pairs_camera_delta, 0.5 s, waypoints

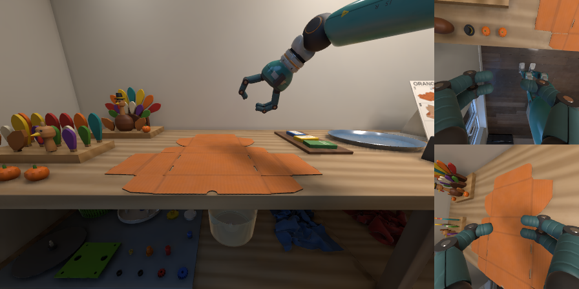R 112 -140 494, -55 51 66, 81 51 27, 42, tips 0 -30 130, 12 29 130, -12 29 130. L -397 -145 180, 0 96 30, 100 0 0, 41, tips 0 30 129, 12 -28 130, -12 -28 130. Base. Head 0 17. Camera 1078, 0 -96 -30

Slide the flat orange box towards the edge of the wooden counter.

R: position x=+83 y=+36 z=+2 rotation rx=-7.1 ry=+8.8 rz=-18.1 grip=+1 thumb thumb_x=+0 thumb_y=+0 thumb_z=+0 index index_x=+0 index_y=+1 index_z=+0 middle middle_x=+0 middle_y=+1 middle_z=+0 | L: position x=+3 y=+3 z=+6 rotation rx=+0.5 ry=+0.2 rz=-0.5 grip=+1 thumb thumb_x=+0 thumb_y=+0 thumb_z=+0 index index_x=+0 index_y=+0 index_z=+0 middle middle_x=+0 middle_y=+0 middle_z=+0 | base forward=+0 left=+0 turn_left=+0.0 | head pan=+0.2 tilt=+0.1
